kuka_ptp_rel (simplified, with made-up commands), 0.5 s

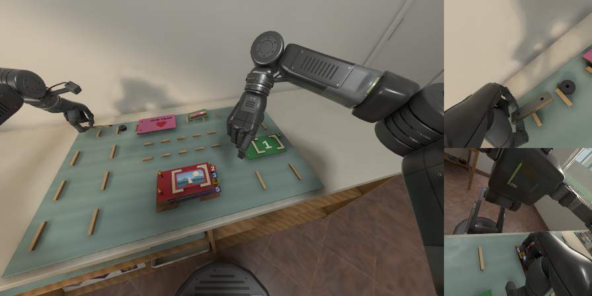R joints 112 23 -89 77 138 -102 -91, 461 -68 116, -6 0 -100, -88 46 5, 41, tips 15 9 117, 15 85 118, 6 43 74, -10 40 66, -22 39 59. L joints 103 59 -83 59 80 -71 14, 627 519 34, -19 -5 -98, -95 -23 19, 9, tips 18 -30 106, 18 -64 108, 6 -45 65, -10 -42 58, -22 -41 52. Torso joints 148. Base. Head 0 36. Camera 192 2 420, 66 0 -75, 0 -100 0

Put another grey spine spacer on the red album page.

R: PTP_REL {A1 -0.08, A2 -0.07, A3 -0.03, A4 -0.30, A5 -0.04, A6 -0.13, A7 -0.20}
R: GRIP(41.4)
L: PTP_REL {A1 -4.40, A2 19.51, A3 1.08, A4 34.56, A5 -9.03, A6 6.90, A7 18.01}
L: GRIP(0.0)
L: SET_middle({middle_x 0.0, middle_y 0.2, middle_z -1.0})
L: SET_ring({ring_x -0.4, ring_y -0.7, ring_z -0.9})
L: SET_little({little_x -0.2, little_y -0.3, little_z -0.9})
